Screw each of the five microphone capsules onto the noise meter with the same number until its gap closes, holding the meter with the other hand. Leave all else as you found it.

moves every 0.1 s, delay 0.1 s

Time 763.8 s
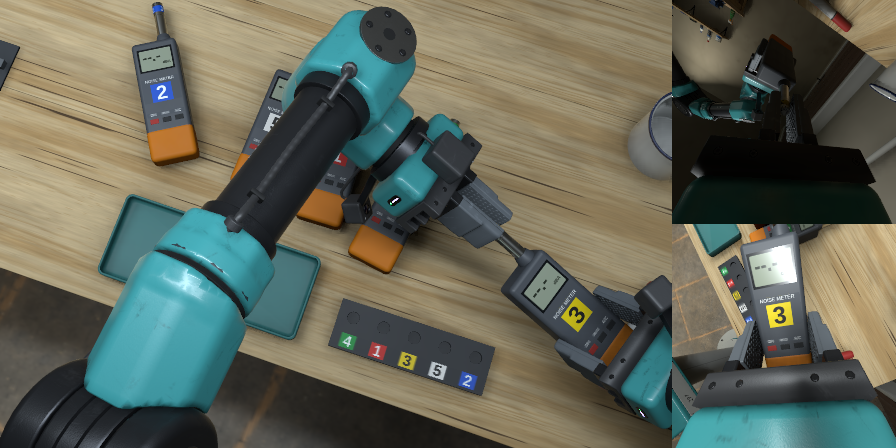C578 R558692264443570544561501579055 L536684285576526440554526580012

L500500500540513470500
L500500500540513469500
L500500501540514469500
L500500501540514469500
L500500500540513469500
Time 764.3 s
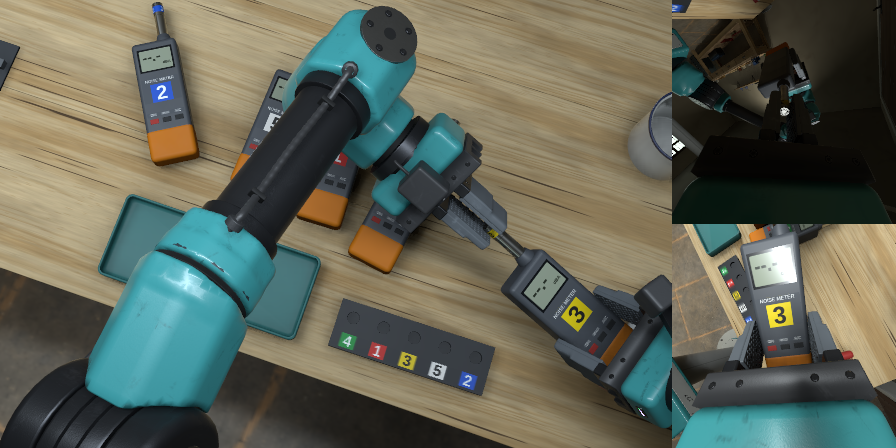C578 R558692264443570544561500579055 L536684285576526440562444555012

L500500500540513468500
L500500500540513469500
L500500501540513469500
L500499500540514468500
L500500500540514469500
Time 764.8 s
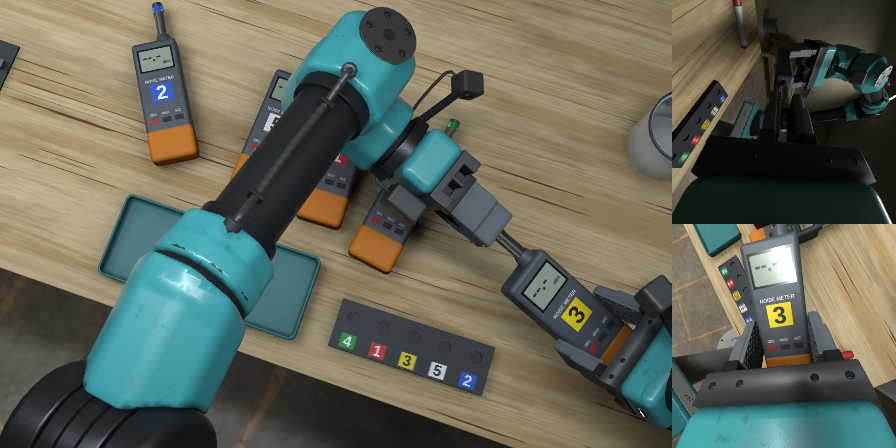C578 R558692264443570544562501579055 L536684285576526441513404475012

L500500500540514469500
L500500500540514468500
L500500501540513469500
L500500500539513469500
L500500500540513469500
